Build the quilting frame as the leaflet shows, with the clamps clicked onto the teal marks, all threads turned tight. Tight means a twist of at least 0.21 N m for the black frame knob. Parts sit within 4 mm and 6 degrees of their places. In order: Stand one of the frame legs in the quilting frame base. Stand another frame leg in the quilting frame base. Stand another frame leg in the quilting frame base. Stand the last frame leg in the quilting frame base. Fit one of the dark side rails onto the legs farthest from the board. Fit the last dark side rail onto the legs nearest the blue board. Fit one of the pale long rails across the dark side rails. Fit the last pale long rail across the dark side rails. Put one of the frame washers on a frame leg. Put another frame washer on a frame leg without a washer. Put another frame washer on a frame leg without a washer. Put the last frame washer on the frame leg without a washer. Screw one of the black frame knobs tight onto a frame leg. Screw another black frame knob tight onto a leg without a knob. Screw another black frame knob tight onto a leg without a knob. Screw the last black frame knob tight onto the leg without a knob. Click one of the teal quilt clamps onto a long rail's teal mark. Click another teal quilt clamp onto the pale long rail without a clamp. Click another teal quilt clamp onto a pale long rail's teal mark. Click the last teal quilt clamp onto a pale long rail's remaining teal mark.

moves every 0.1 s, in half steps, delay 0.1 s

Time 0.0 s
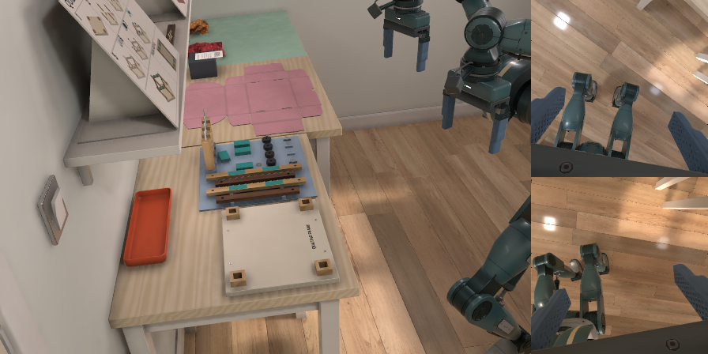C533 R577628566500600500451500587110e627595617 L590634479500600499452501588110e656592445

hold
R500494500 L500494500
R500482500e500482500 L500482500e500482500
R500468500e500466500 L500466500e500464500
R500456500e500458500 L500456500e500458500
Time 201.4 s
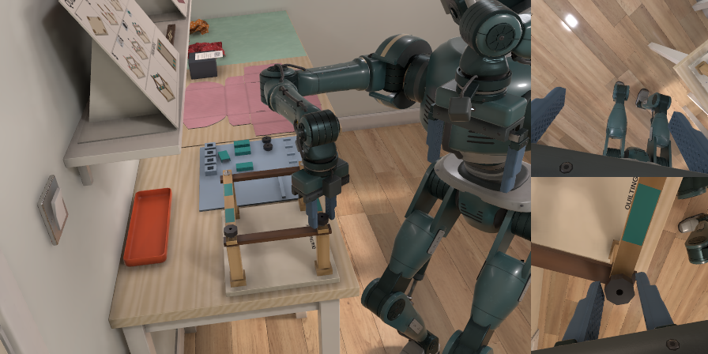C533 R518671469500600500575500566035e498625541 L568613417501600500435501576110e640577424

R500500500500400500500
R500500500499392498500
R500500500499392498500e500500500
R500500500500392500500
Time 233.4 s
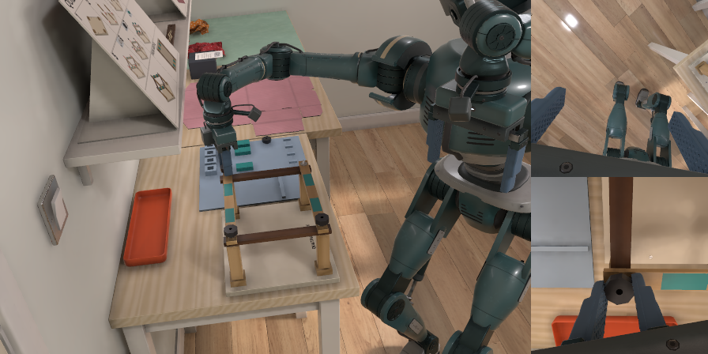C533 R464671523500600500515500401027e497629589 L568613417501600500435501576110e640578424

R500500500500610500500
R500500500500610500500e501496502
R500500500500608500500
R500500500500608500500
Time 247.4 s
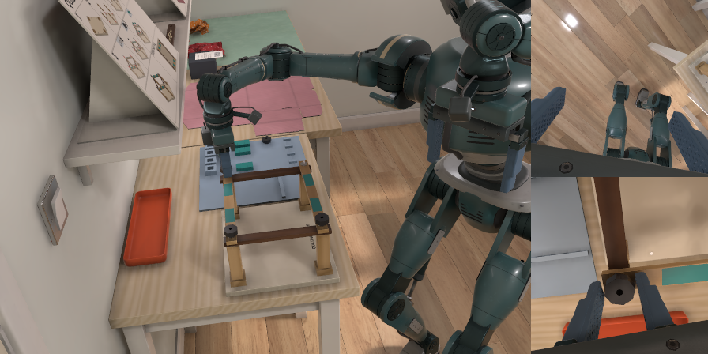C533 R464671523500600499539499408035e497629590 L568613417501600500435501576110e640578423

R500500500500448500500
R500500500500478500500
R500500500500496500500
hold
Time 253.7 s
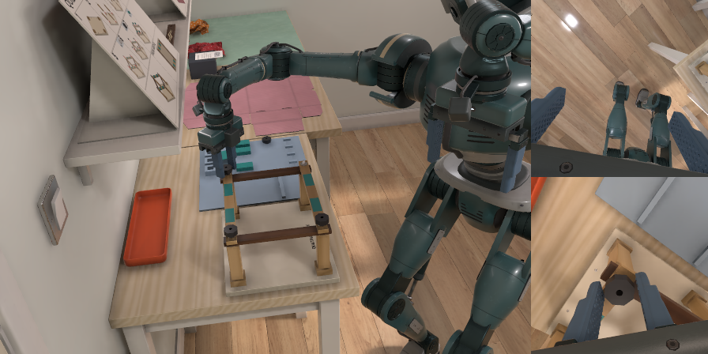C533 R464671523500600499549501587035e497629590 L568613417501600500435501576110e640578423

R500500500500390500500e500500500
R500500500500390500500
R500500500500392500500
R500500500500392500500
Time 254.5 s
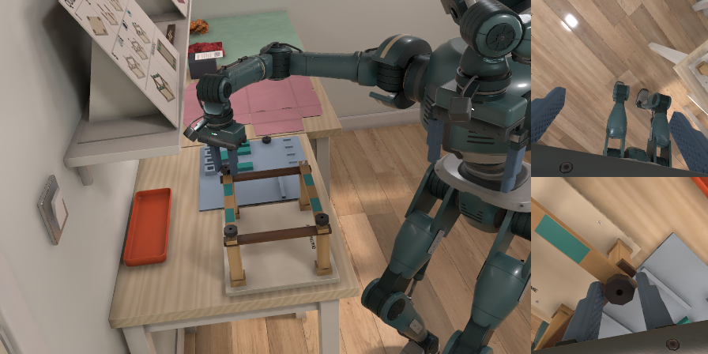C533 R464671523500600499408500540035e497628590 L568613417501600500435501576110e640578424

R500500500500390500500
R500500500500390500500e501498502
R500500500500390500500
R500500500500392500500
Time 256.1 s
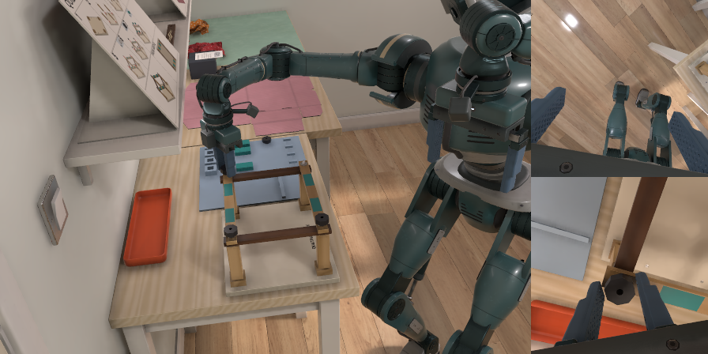C533 R464671523500600499560500420035e497629589 L568613417501600500435501576110e640578423

hold
hold
hold
R500500500500502500500
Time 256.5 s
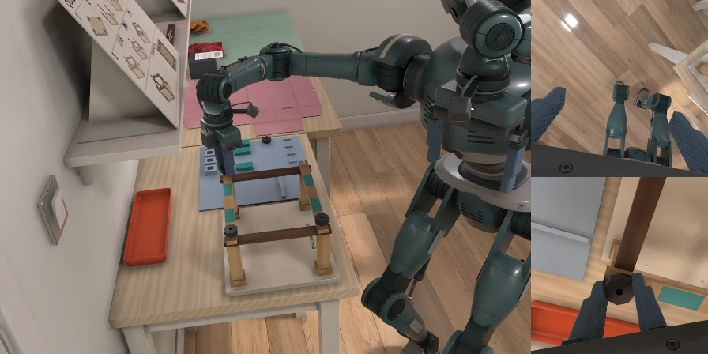C533 R464671523500600499559500419027e497629589 L568613417501600500435501576110e640578423

R500500500500512500500
R500500500500528500500
R500500500500562500500
R500500500500594500500
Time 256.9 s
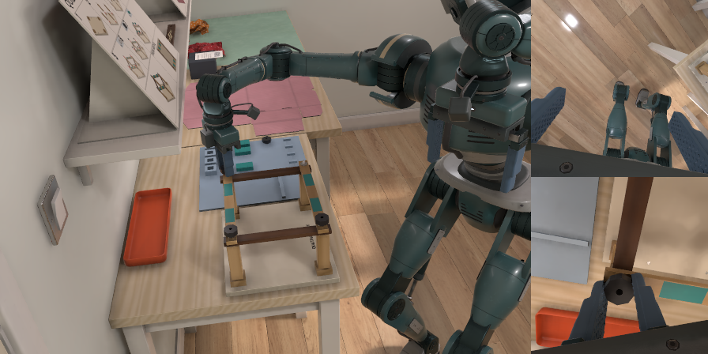C533 R464671523500600499537499407027e497629589 L568613417501600500435501576110e640578423

R500500500500606500500
R500502500500610500500e501496502 Le500502500
R500502500501610502500
R500502500501610502500
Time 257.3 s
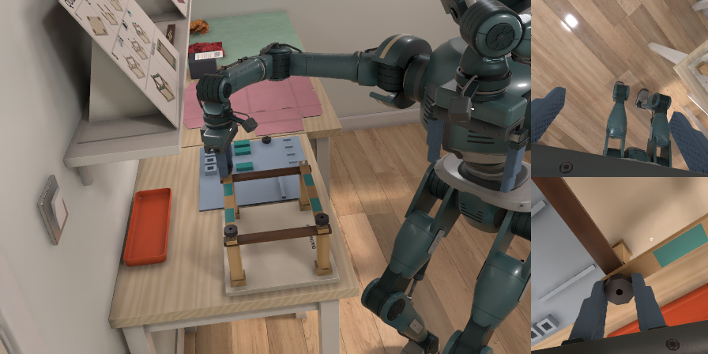C533 R464671523500600499456499410027e497629590 L568613417501600500435501576110e640578423

R500502500500610500500
R498502501500608500500e501498502
R498502501500610500500
R500502500500610500500
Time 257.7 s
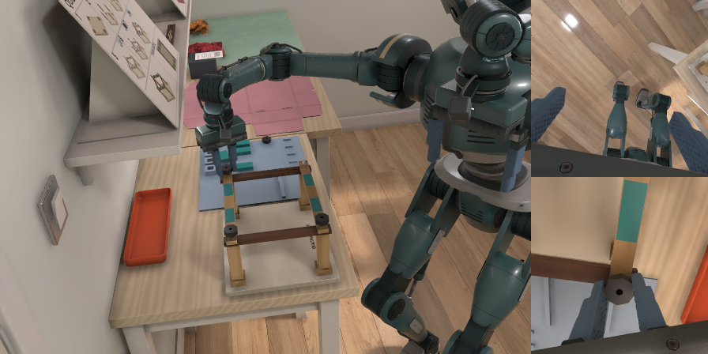C533 R464671523500600499404500472027e497629590 L568613417501600500435501576110e640578423

R500502500500610500500
R500502500500610500500e500496500 Le500502500
R498502501500608500500
R498502501500608500500
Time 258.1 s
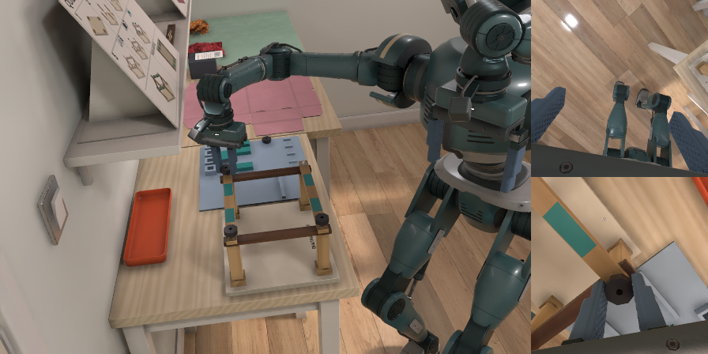C533 R464671523500600499415501552027e497629590 L568613417501600500435501576110e640578423

R498502501500610500500
R500502500502610499500e500496500 Le500502500
R500502500502610499500
R500502500500610500500
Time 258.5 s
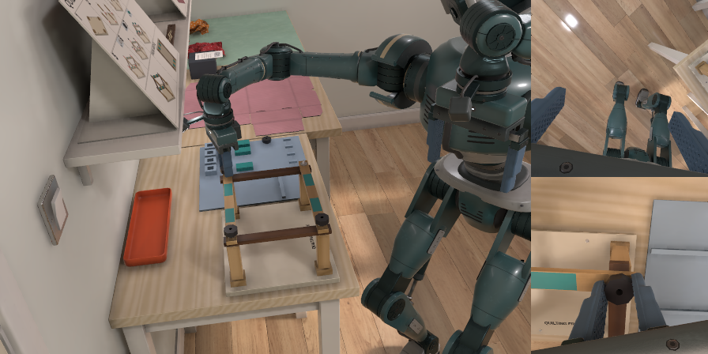C533 R464671523500600499472501596027e497629590 L568613417501600500435501576110e640578423

R500502500500610500500
R500502500502610499500e502494499
R500502500500610500500 Le500498504
R498502501500608500500e500498500
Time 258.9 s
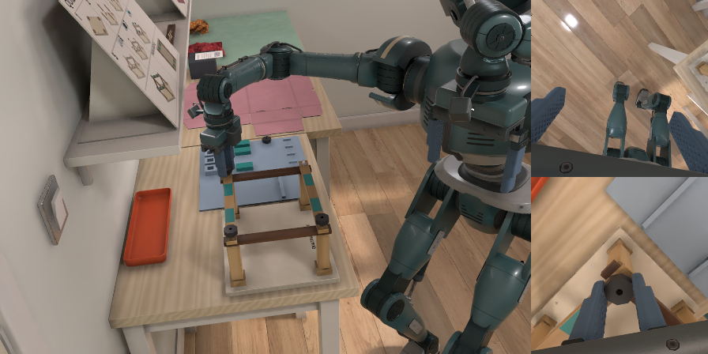C533 R464671522500600499553501585027e497628590 L568613417501600500435501576110e640579424

R498502501500602500500
R498502501500592500500
R498502501500574500500
R498502501500554500500
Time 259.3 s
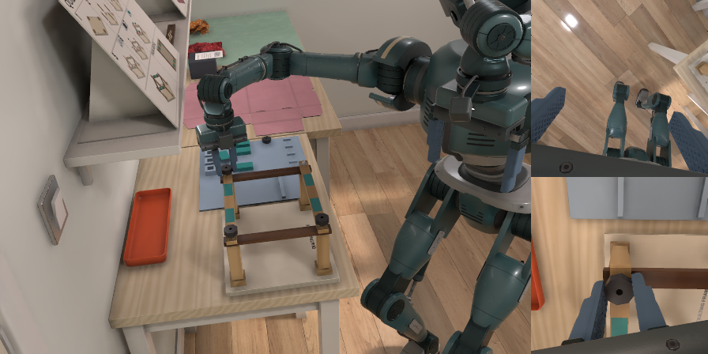C533 R464671522499600499596501529027e497628590 L568613417501600500435501576110e640579424

R498502501500530500500
hold
hold
R498502501500502500511
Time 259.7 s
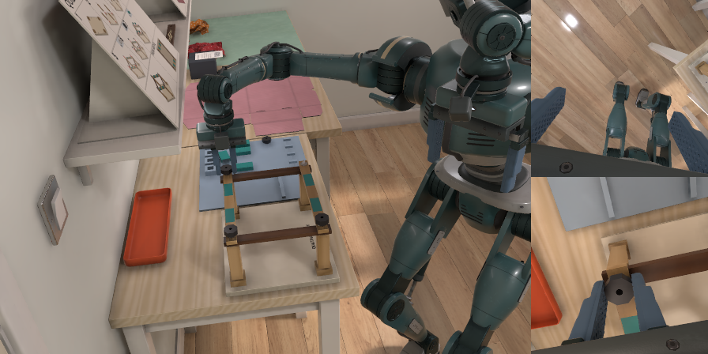C533 R464671522499600499599501512027e497629590 L568613417501600500435501576110e640579424

hold
hold
hold
R502498499
hold
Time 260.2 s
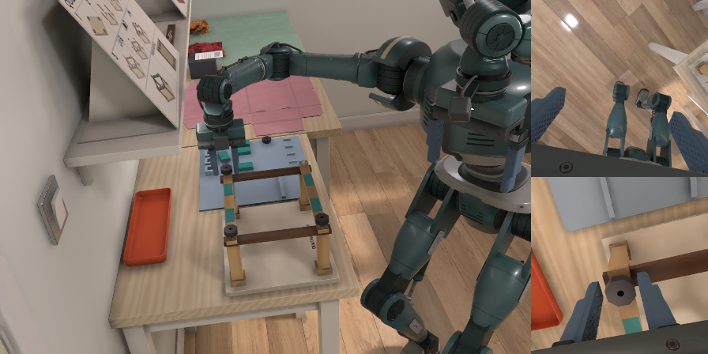C533 R464672523499600500599501511038e497629590 L568613417501600500435501576110e640579424

R501496502
R502478508
R505464520500492500500
R513484549500470500500
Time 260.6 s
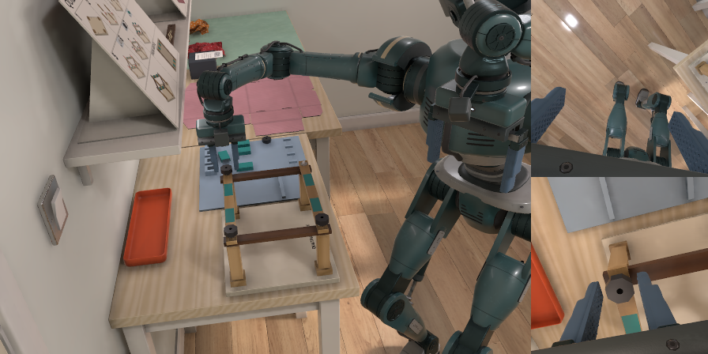C533 R464667525499600500599501513038e498627591 L568613417501600500435501576110e640579424

R518514580500450500500
R523530598500442500500
R524534601501440497500
R524532601501440497500
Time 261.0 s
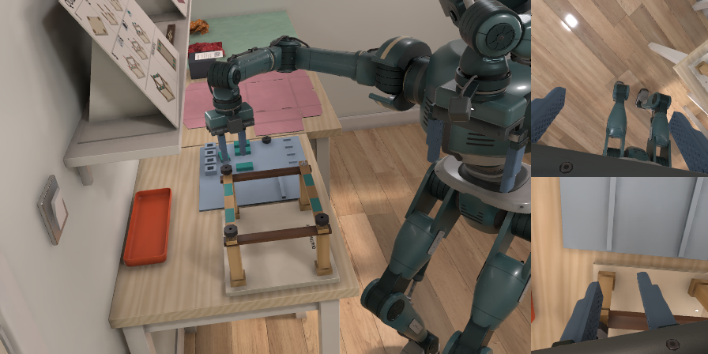C533 R469672545499600499585501552038e506630609 L568613417501600500435501576110e640579424

R524532601500440500500
R522532602500440500500
R522532602502440499500
R524534601502440499500
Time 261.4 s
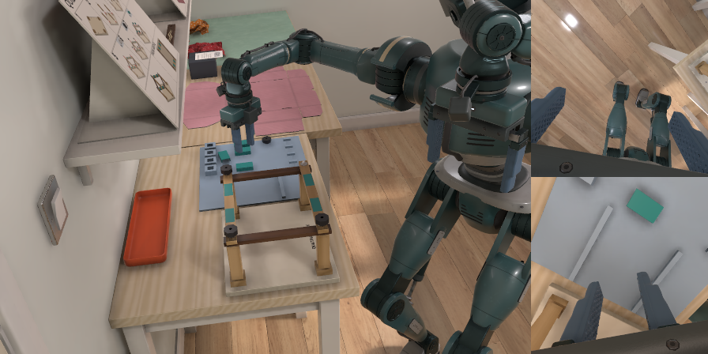C533 R474680567499600499553501585038e521632626 L568613417501600500435501576110e640579424

R524532601500440500500
R525532603500440500500
R525532603502440499500e575498541
R524532601502440499500e572502534
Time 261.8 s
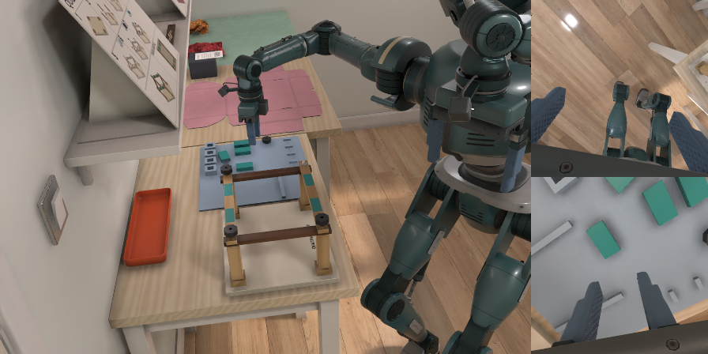C533 R479686587499600499516501599038e535631635 L568613417501600500435501576110e640579424

R523532600500440500500e568500527
R523532600500440500500e566498522
R523530598502442499500e560500518
R518524580502454499500
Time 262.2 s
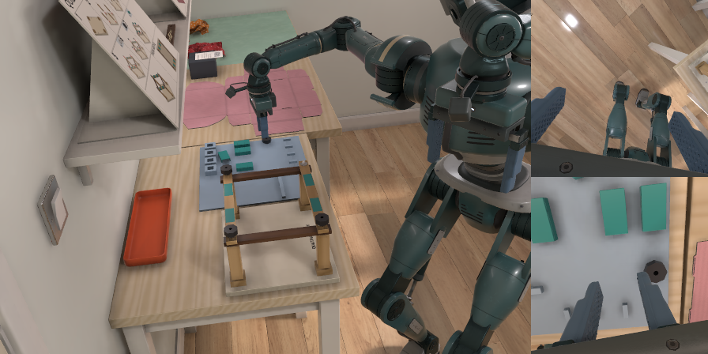C533 R484693610499600499471501596038e550631642 L568613417501600500435501576110e640578424

R513518556500466500500
R508510530500482500500
hold
hold
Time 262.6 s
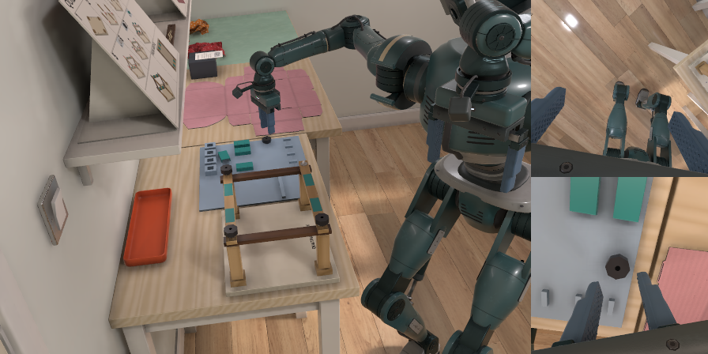C533 R486696620499600499451500587038e557631643 L568613417501600500435501576110e640578424

hold
hold
R494514496
R490528494
R491534495
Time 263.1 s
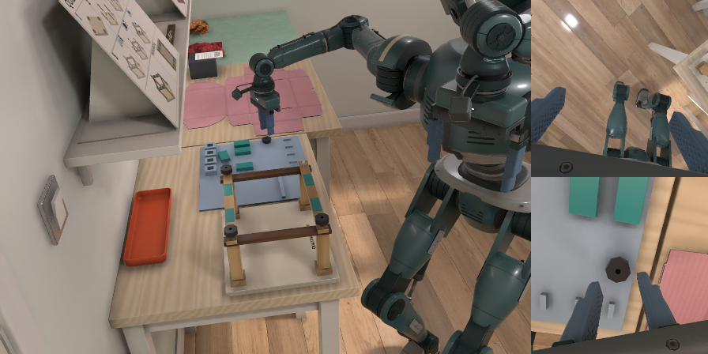C533 R485698619499600499452500587038e557631643 L568613417501600500435501576110e640578424

R496532497
R499528498
R500524500
R500514500
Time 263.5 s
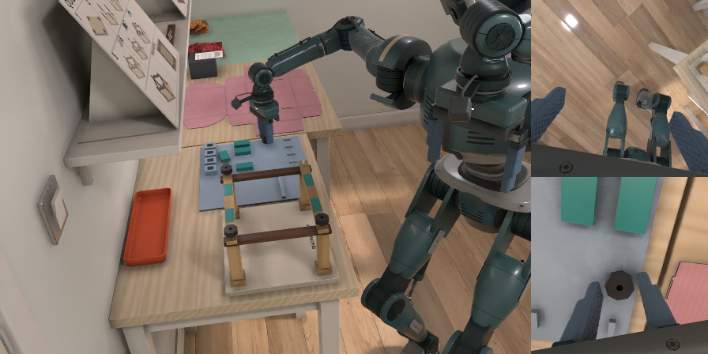C533 R484706619499600499452500588038e554631642 L568613417501600500435501576110e640578424

hold
hold
R500500500500500500462
hold
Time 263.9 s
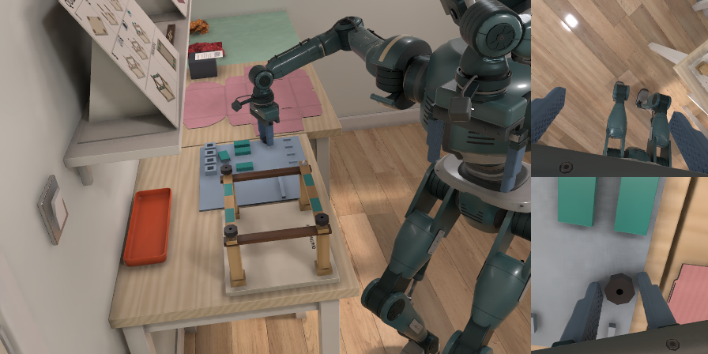C533 R484706619499600499452500588033e554631642 L568613417501600500435501576110e640578424

hold
hold
hold
hold
R500476496
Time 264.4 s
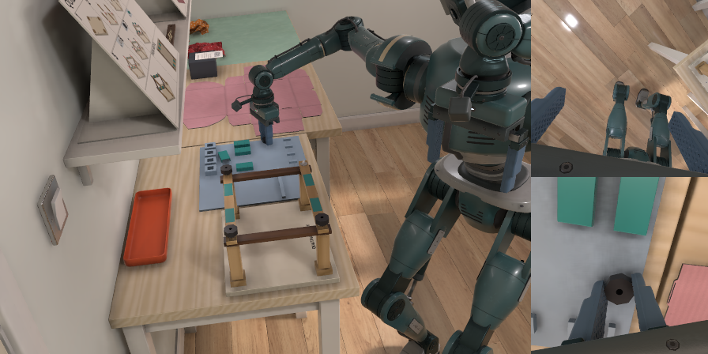C533 R484706619500600499452500588027e553631642 L568613417501600500435501576110e640578424

R503452488500496500500e512502501
R509452473500480500500
R512460456500462500500
R516464437500450500500
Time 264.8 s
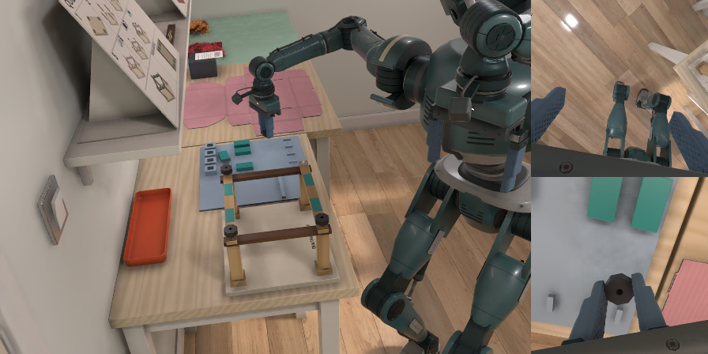C533 R486698614499600499443500582027e555631643 L568613417501600500435501576110e640578424

R520464422500442500500
R525462417499438498500e483502497
R525462417499438498500e477506493
R522462416500438500500e470502492
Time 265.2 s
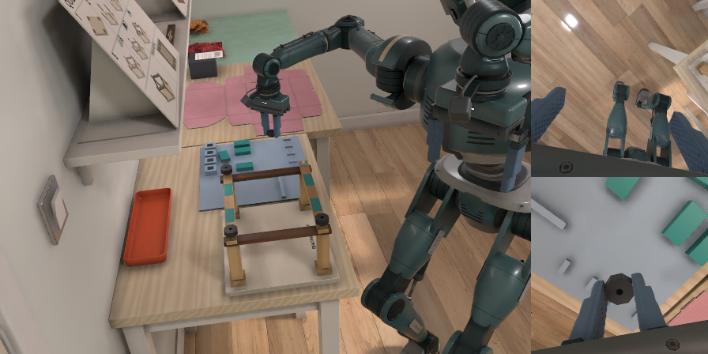C533 R491688595499600499410500543027e551630642 L568613417501600500435501576110e640578424

R522462416500438500500e458502487
R523462418499438498500e453502480
R523462418499438498500e448502479
R524462415500438500500e441504473
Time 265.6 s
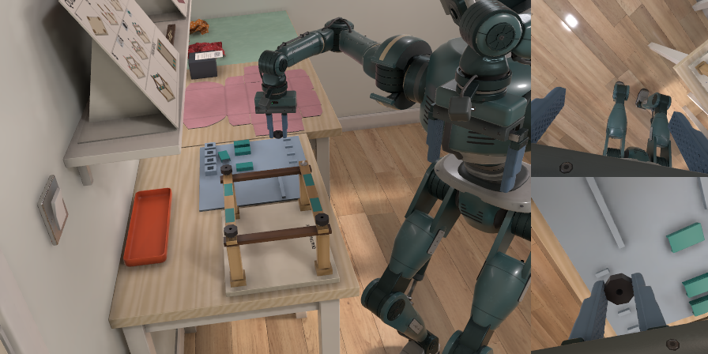C533 R497680577500600499400500496027e541631638 L568613417501600500435501576110e640578424

R524462415500440500500
R525462417500440500500
R523462418499438498500
R522466421499438498500
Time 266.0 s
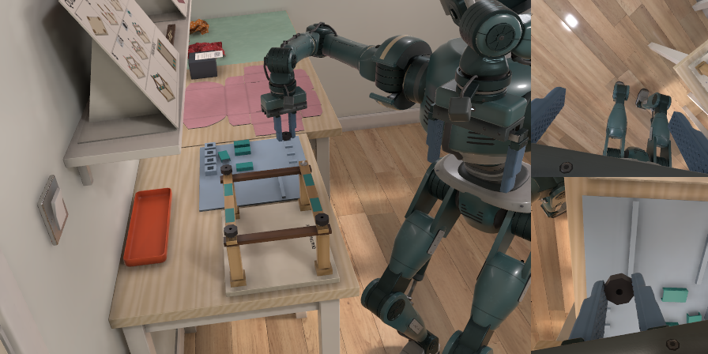C533 R502671559500600500413500451027e525631629 L568613417501600500435501576110e640578424

R522468425500438500500
R518474436500442500500
R516482441499446498500
R519486429499450498500
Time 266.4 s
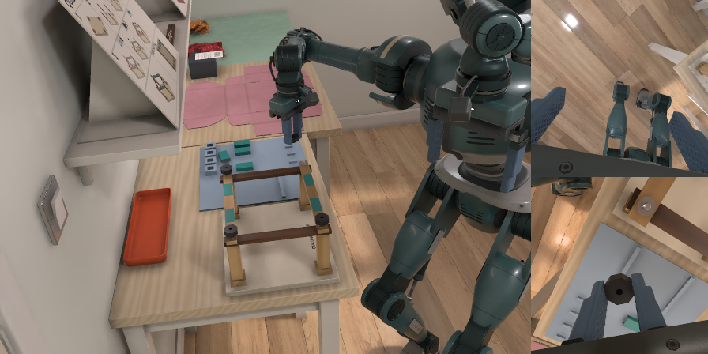C533 R506666546500600500439500421027e514630620 L568613417501600500435501576110e640578424

R522488416498456501500e445486422
R521494428498462501500
R516500450500470500500
R506502475500484500500
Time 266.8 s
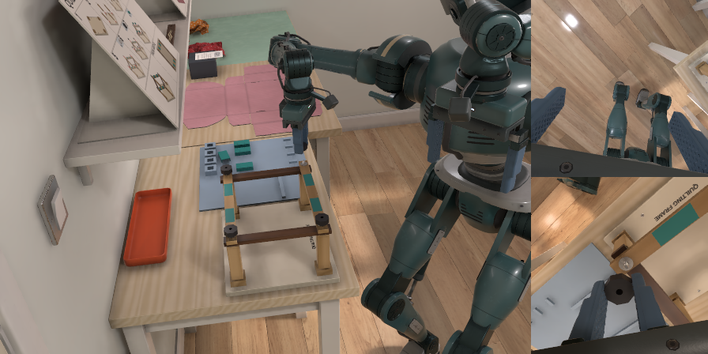C533 R511664530500600500468500405027e503627604 L568613417501600500435501576110e640578424

R501500493
hold
hold
R500502500
R500506500
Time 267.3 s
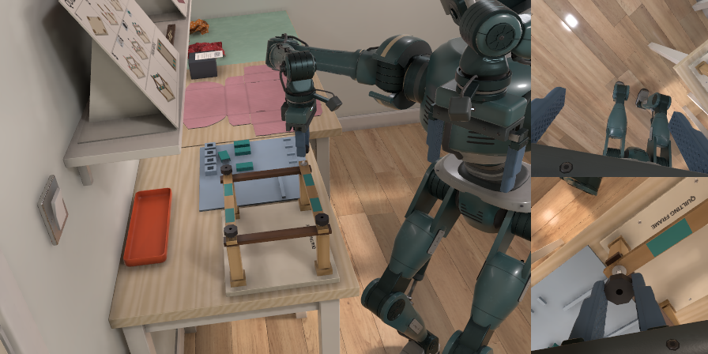C533 R511664528500600500472500404027e501627601 L568613417501600500435501576110e640578424

R500510500
R500510500
R500510500
R500512500
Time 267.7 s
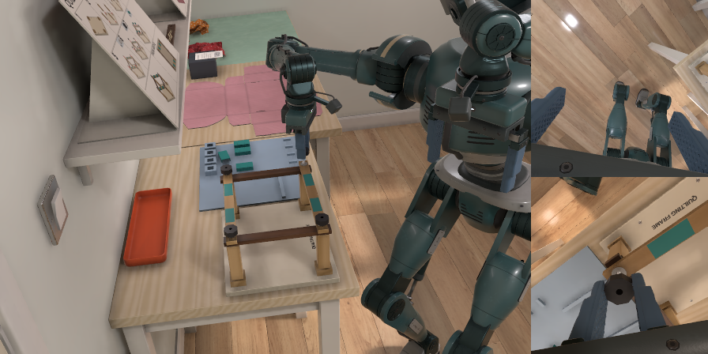C533 R511666528500600500472500404027e502628601 L568613417501600500435501576110e640578424

R500512500
R500512500
R500510500
R500510500
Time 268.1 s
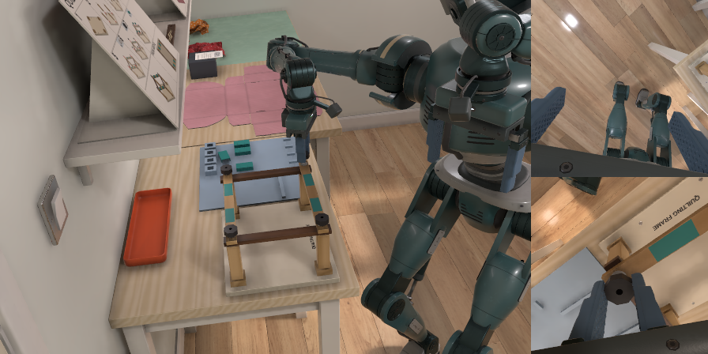C533 R511668528500600500472500404027e502629601 L568613417501600500435501576110e640578424

R500512500
R500512500
R500508500
R500500500
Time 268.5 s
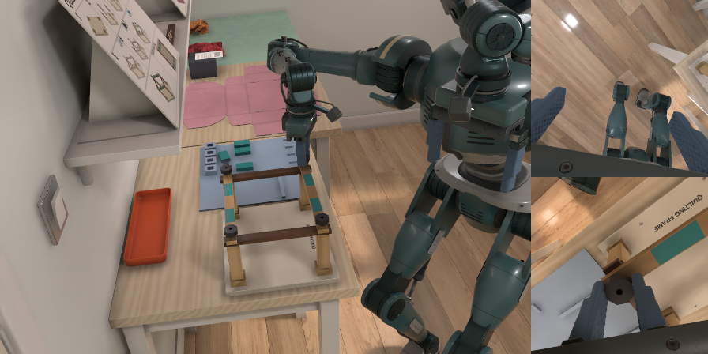C533 R511670528500600500472500404027e502629602 L568613417501600500435501576110e640578424

hold
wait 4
R500500500499512498500
R500500500499530498500
R500500500500562500500
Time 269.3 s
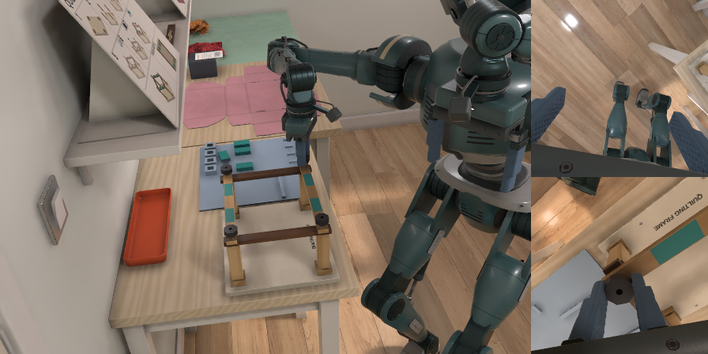C533 R511670528501600499465500406027e502629602 L568613417501600500435501576110e640578424

R500500500500594500500
R500500500500608500500
R500500500500608500500
R500500500500608500500e502494504
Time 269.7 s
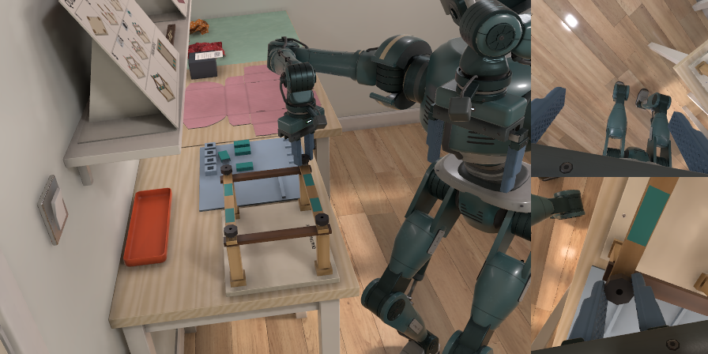C533 R511670528500600499418500442027e502630602 L568613417501600500435501576110e640578424

R500500500500610500500
R500500500500610500500
R500500500500608500500
R500500500500608500500
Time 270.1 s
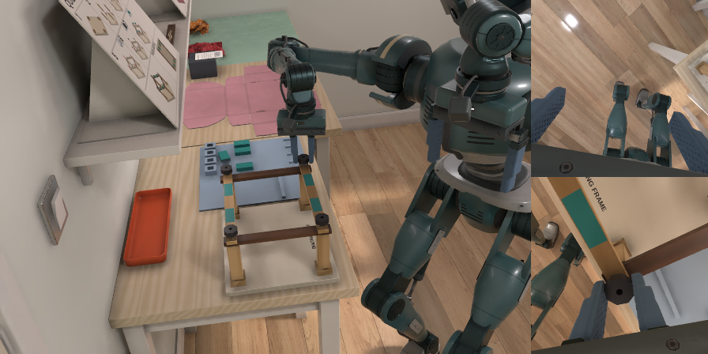C533 R511670528500600499402500522027e502629602 L568613417501600500435501576110e640578424

R500500500500610500500
R500500500500610500500e502492499
R500500500500610500500
R500500500500610500500
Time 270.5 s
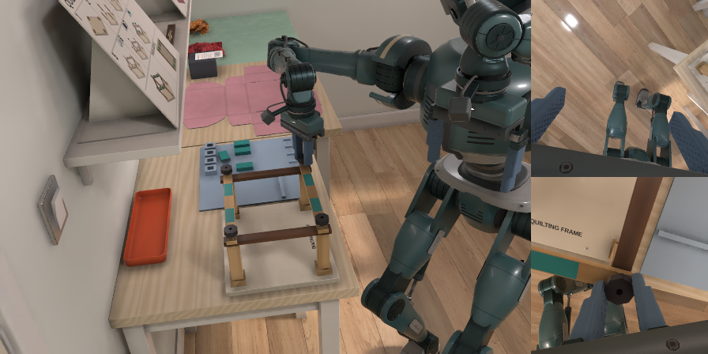C533 R511670528500600500450501587027e502628602 L568613417501600500435501576110e640578424

R500500500500610500500
R500500500500610500500
R500500500500610500500
R500500500500608500500e502492504
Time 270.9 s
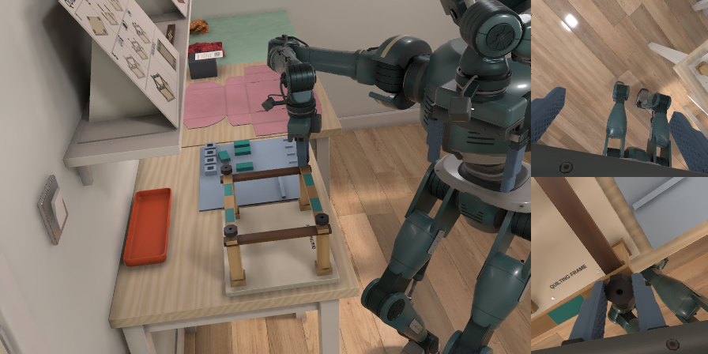C533 R511671528500600499532500595027e502628602 L568613417501600500435501576110e640578424

R499500498500602500500
R500500500500568500500
R500500500500530500500
R500500500500512500500
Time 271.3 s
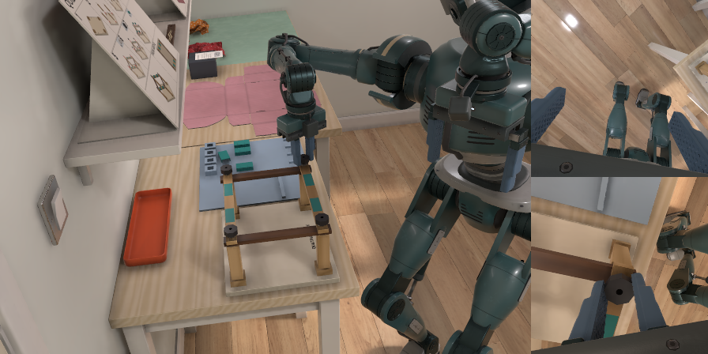C533 R511671528500600499586500551027e502627602 L568613417501600500435501576110e640578424

R500500500500508500500
R500500500500508500500
R500500500500510500500
hold
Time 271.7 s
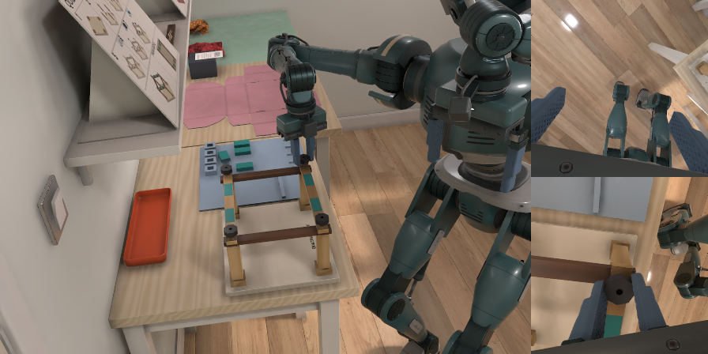C533 R511671528500600499589500545027e502627602 L568613417501600500435501576110e640578424

hold
R500500500500500500510
R500500500500500500508
hold
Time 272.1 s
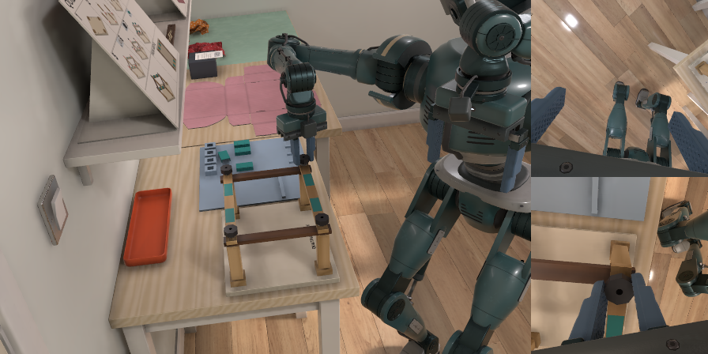C533 R511671528500600499590500543033e502627602 L568613417501600500435501576110e640578424

hold
R500500500500496500500
R500500500500474500500
R500502500500448500500
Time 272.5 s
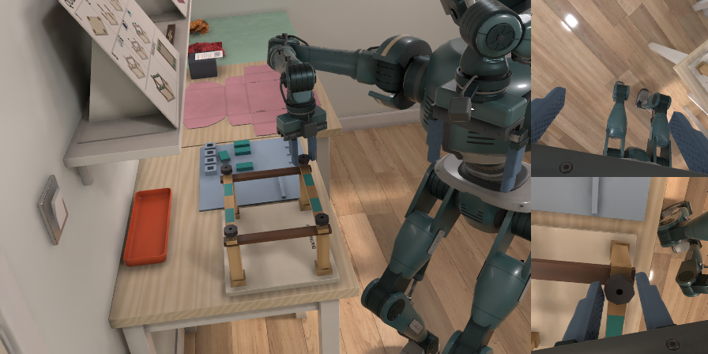C533 R511671528500600499589500546035e502627602 L568613417501600500435501576110e640578424

R500502500500420500500
R502500499500400500500
R502498499500392500500
R500500500500390500500e501496502
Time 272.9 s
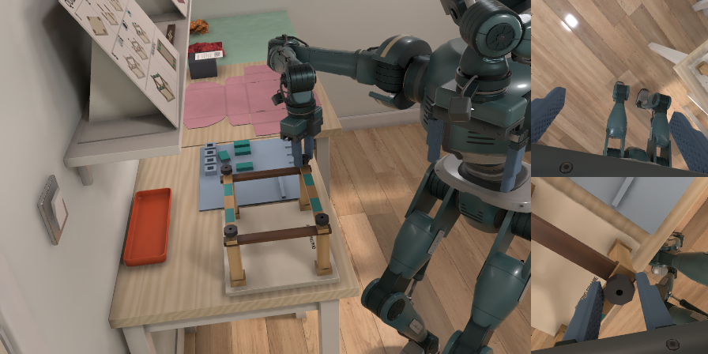C533 R512671528500600500543500590035e502628602 L568613417501600500435501576110e640578424

R498500501500390500500
R500500500500392500500
R500500500500392500500
R500500500500390500500
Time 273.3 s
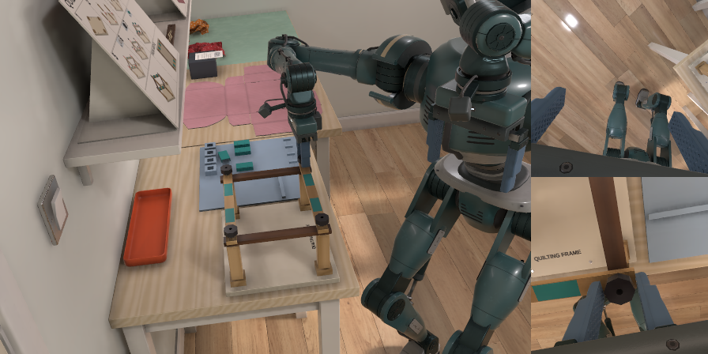C533 R512671528500600499462501592035e502628602 L568613417501600500435501576110e640578424

R500500500500390500500
R500500500500390500500e501498502
R500500500500390500500
R500500500500392500500
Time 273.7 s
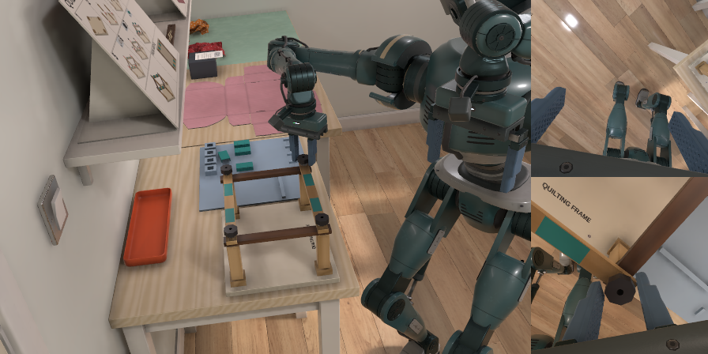C533 R512671528500600499410501543035e502629602 L568613417501600500435501576110e640578424

R500500500500392500500
R499500498500390500500
R500500500500390500500
R500500500500390500500e501496502
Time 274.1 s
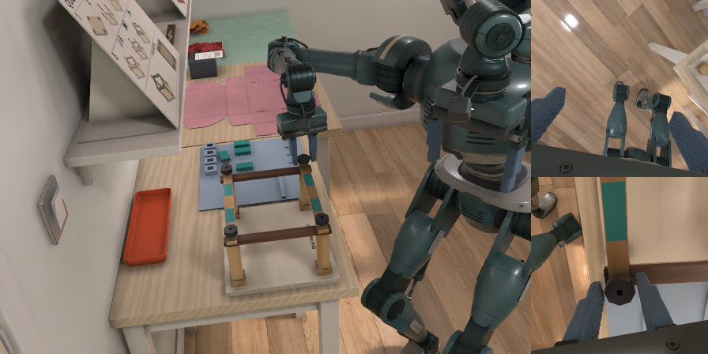C533 R512671528501600499408500462035e502630602 L568613417501600500435501576110e640578424

R500500500500392500500
R500500500498392501500
R500502500498390501500
R500500500500390500500
